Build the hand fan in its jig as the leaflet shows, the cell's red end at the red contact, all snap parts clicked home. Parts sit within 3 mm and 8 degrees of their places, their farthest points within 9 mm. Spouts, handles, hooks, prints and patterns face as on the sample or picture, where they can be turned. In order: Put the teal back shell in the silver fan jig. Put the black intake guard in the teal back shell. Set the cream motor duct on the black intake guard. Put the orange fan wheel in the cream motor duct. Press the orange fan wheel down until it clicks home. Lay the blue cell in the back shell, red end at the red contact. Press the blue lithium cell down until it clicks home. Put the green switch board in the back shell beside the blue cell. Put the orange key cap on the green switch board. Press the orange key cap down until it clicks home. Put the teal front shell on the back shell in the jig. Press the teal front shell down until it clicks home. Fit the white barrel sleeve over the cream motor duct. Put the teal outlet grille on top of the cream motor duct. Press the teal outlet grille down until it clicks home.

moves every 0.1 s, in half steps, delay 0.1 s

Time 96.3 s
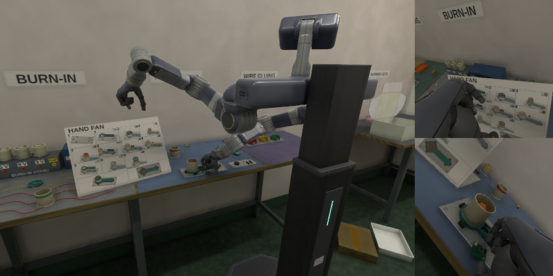C520 R501634497489599511431485571021t516522606i517572608m506544575r490540566l479539560e576580531 L423548476512593535594501466037t515489624i515418626m507456574r490460566l479461560e488530498

R501512498503500503500t500502500i500498500m501500500
R501508496503500503500i500498499m500500499
R503506497t500501500i500500501m500500501
R504506495i500501500
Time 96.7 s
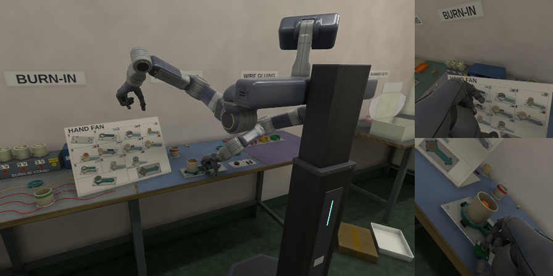C520 R500636496487598513432481571017t517524606i517569608m506544574r490540566l479539560e576582530 L423549476512593535594500466037t515489624i515418626m507456574r490460566l479461560e488530498

Ri500501500
hold
hold
Rt501505500i501495500m500500499
hold
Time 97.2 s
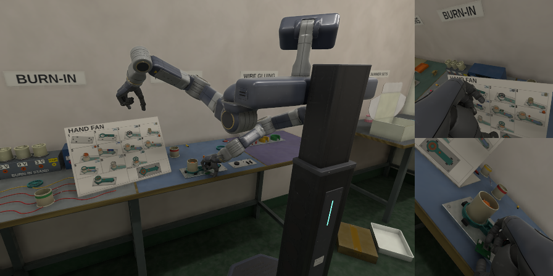C520 R501637496487598514432481571017t517525606i517570607m506544575r490540566l479539560e576582530 L423549476512593535594501466037t515489624i515418626m507456574r490460566l479461560e488530498

hold
Ri500495500
Ri500496500
Rt500497500i500498500
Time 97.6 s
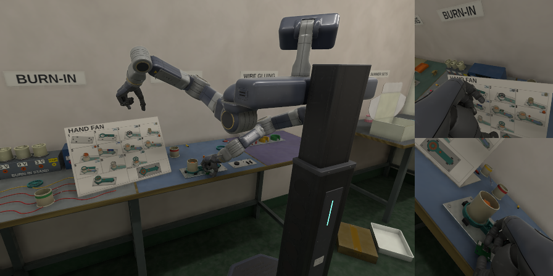C520 R501637496487598514432481570009t517530606i518564607m506544574r490540566l479539560e576582530 L423549476512593535594500466037t515489624i515418626m507456574r490460566l479461560e488530498

Rt500499499m500500499r500500499l500500499
Rt500500499m500500497r500500498l500500498
R502500501t500502499i500498499r500500497l501500497
R501500503m500500497r500500497
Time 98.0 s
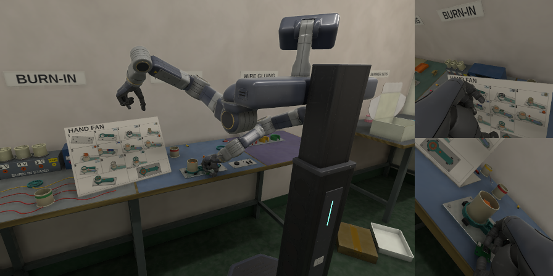C520 R501637496487598514432481570010t517528606i518563607m506544573r490540565l478539559e576582530 L423549476512593535594500466037t515489624i515418626m507456574r490460566l479461560e488530498

R499500502t500502500m500500497l501501498
R499500502i500498500r500501498
Rl500501499
R502502501
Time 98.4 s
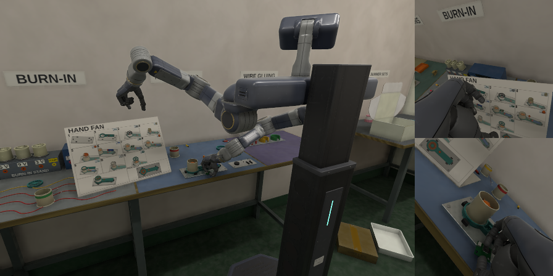C520 R500637496487598513432481570008t517530606i518562607m506544569r490540562l479540556e576582530 L423548476512593535594501466037t515489624i515418626m507456574r490460566l479461560e488530498

Rl500500499
hold
hold
R502502501503500503500
R502502501506500507500
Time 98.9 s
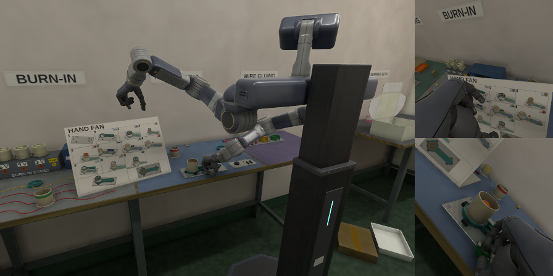C520 R500637496486598514432481570008t517530606i518562607m506544568r490541561l479540555e576582530 L423549476512593535594501466037t515489624i515418626m507456574r490460566l479461560e488530498

R502504501506500507500
R502504501507500505500
hold
R502504501502500501500
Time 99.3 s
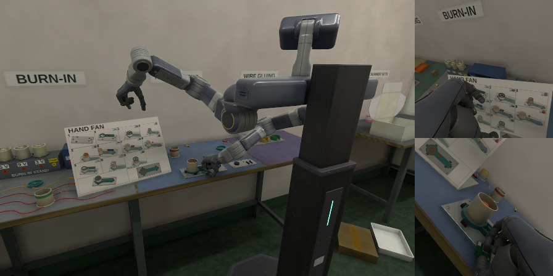C520 R500637496482597518432475569008t518530606i518562607m506544568r490541561l479540555e576583529 L423548476512593535594501466037t515489624i515418626m507456574r490460566l479461560e488530498

hold
hold
R502502501498500499500
R501500503496500500500
R501496503492500499500
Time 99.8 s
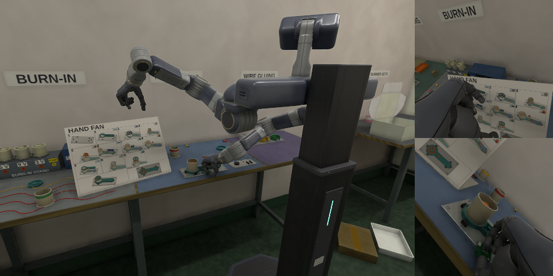C520 R500637496482597517432475569008t518530606i518562607m506544568r490541561l479540555e576583529 L423549476512593535594500466037t515489624i515418626m507456574r490460566l479461560e488530498

R501492503490502498500
R499488502490504498500
R497484501490506498500t500502499i500497499e499492504
R497484503493510497500e493490502
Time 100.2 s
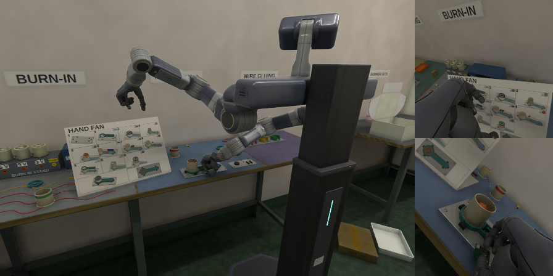C520 R500635497484598510433481572007t518531606i518561607m506543568r490541561l479540555e578583531 L423549476512593535594500466037t515489624i515418626m507456574r490460566l479461560e488530498

R496486505495512496500t500503501i500498501m500500506r500500505l500499505e491492496
R499492504t500504501i500496501
Rt500504501
Rt500504500i501495500
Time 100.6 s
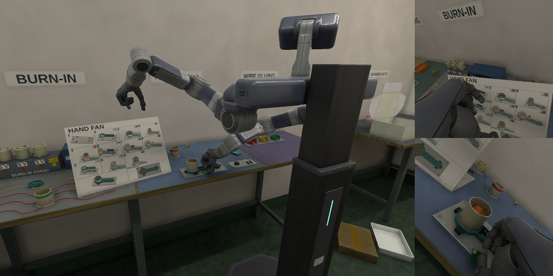C520 R499633498486599508437485576000t518535607i518557608m506543574r490541566l479539560e576581530 L423549476512593535594500466037t515489624i515418626m507456574r490460566l479461560e488530498

R503498499i501495500
Rt500502500i501495500
Rt500498500i499503500
R503500499500498500500t500495500i499509500
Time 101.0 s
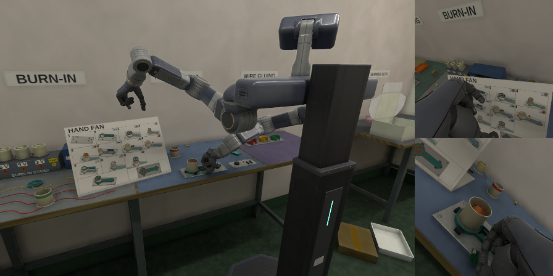C520 R499633498486599508437485576000t518537607i519552608m506543574r490541566l479539560e576581530 L423549476512593535594500466037t515489624i515418626m507456574r490460566l479461560e488530498

R503500499503496499500
R504502500504496500500i499506500
R504502500504496500500
R504502500504494500500
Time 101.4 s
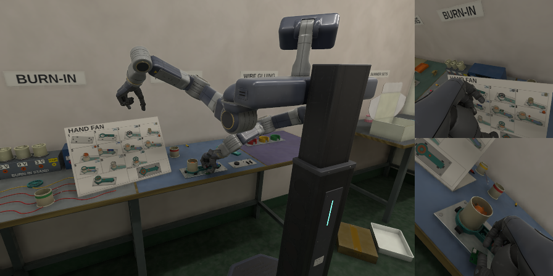C520 R499633498487599510435484575005t518532607i518562608m506543574r490541566l479539560e576581531 L423549476512593535594500466037t515489624i515418626m507456574r490460566l479461560e488530498

R504502500504494500500
R504502500503494499500
R504502500503494499500
R504502500503496499500
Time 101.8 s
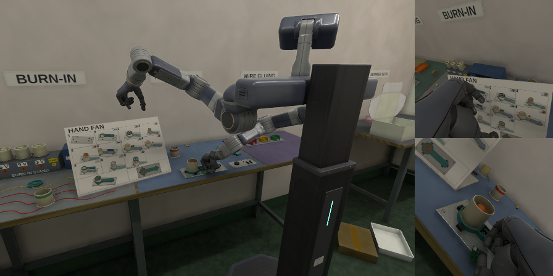C520 R499634498487598512432483571006t518532607i518562608m506543574r490541566l479539560e577581531 L423549476512593535594500466037t515489624i515418626m507456574r490460566l479461560e488530498

R503504497
R503506497502500501500
R503508497
hold
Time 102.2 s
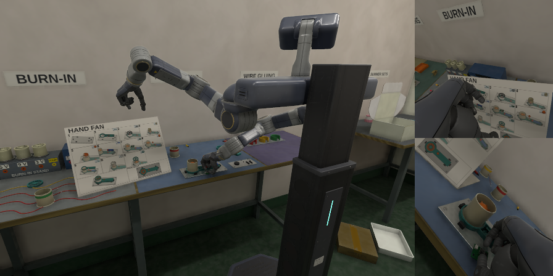C520 R500635498487598513431482570006t518532607i518562608m506543574r490541566l479539560e577581531 L423549476512593535594500466037t515489624i515418626m507456574r490460566l479461560e488530498

hold
hold
Rt500501500i500499500
R502500501498500499500t500505500i501495500
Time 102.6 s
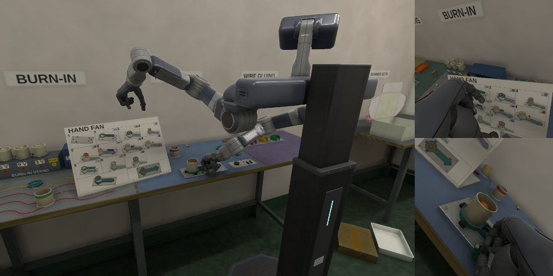C520 R500636498487598513431481570006t518532607i518562608m506543574r490541566l479539560e577581531 L423549476512593535594500466037t515489624i515418626m507456574r490460566l479461560e488530498

R503502499497500497500
Ri501495500
Rt500499500i500499500
R502502501t500498499i500498499m500500499r500500499l500500499
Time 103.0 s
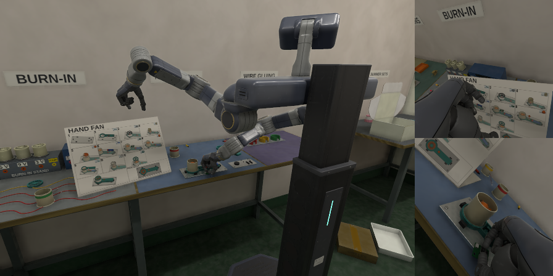C520 R500636497488599512431483570000t518536607i519559608m506543574r490541566l479539560e577581531 L423548476512593535594501466037t515489624i515418626m507456574r490460566l479461560e488530498

Rm500500498r500500498l500500498
Rt500499499i500499499m500500497r500500497
Rt500501500i500499500l501500498
Rm500500498
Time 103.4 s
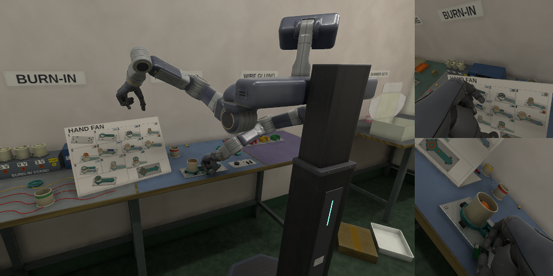C520 R500636497489599512431483570002t517534606i519558607m506544572r490541564l478539558e577581531 L423549476512593535594500466037t515489624i515418626m507456574r490460566l479461560e488530498

R503500499500506500500
R503500499500512500500
R503500499500520500500l500501499
R504500500502528501500e478504474
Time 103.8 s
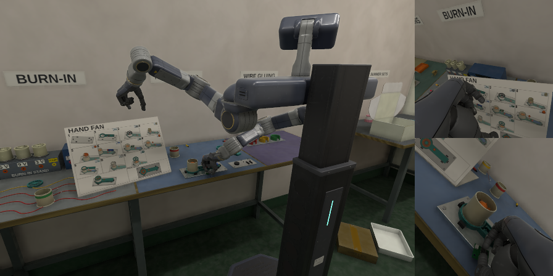C520 R500636498489599513435483574001t517534606i519558608m506544570r491541563l479539557e576582530 L423549476512593535594500466037t515489624i515418626m507456574r490460566l479461560e488530498

R504502501502532501500
R502500501499532502500
R502500501500532500500
R504502501500532500500
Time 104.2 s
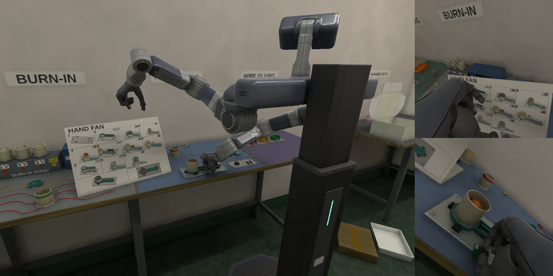C520 R500636498492598515454483587002t517534606i519557608m506543570r491541563l479540556e571583524 L423549476512593535594501466037t515489624i515418626m507456574r490460566l479461560e488530498

R504502500500534500500
R504502501498534499500e477498470
R502502501498532499500
R502502501498532499500
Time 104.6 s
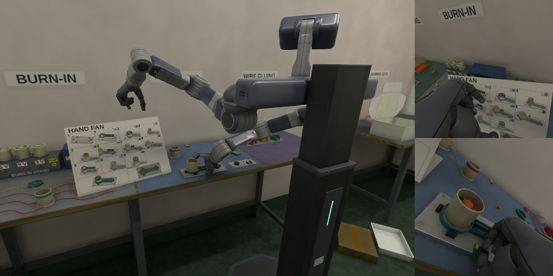C520 R501636498496599516477483596002t517534606i519557608m506543570r491541563l479540556e567584517 L423549476512593535594501466037t515489624i515418626m507456574r490460566l479461560e488530498

R504502501498532499500
R504502501497532501500
R503502503497532501500
R501502503497532501500
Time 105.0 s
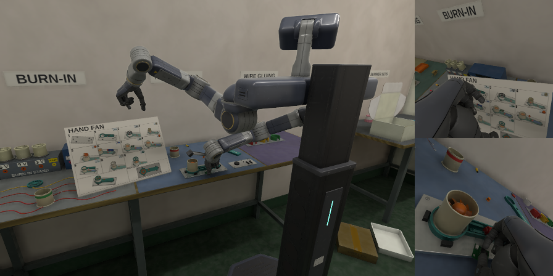C520 R501636498500599516501484599002t517534606i519557608m506543570r491541563l479540556e563584510 L423549476512593535594500466037t515489624i515418626m507456574r490460566l479461560e488530498

R501502503496532500500
R501502503496532500500
R503500503496532500500
R503500503495532502500
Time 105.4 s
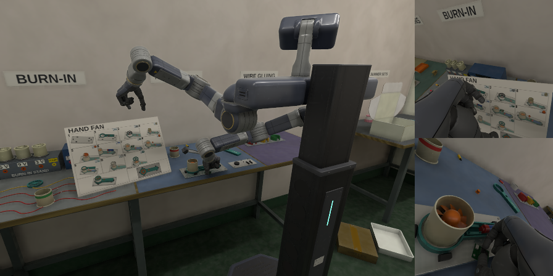C520 R501636498503599513525486596002t517534606i519557608m506543570r491541563l479540556e560583504 L423549476512593535594501466037t515489624i515418626m507456574r490460566l479461560e488530498

R501500503495532502500
R502500501495530502500
R502502501495530502500
R502500501495532502500
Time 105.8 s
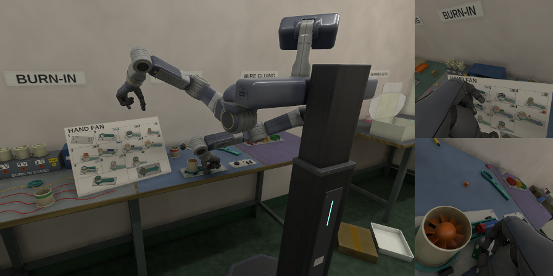C520 R501636499504600508550491586002t517534606i519558608m506543570r491541563l479540556e557581498 L423549476512593535594500466037t515489624i515418626m507456574r490460566l479461560e488530498

R503500499497532503500
R504500500497530503500
R504500501496530505500
R504500500497528503500
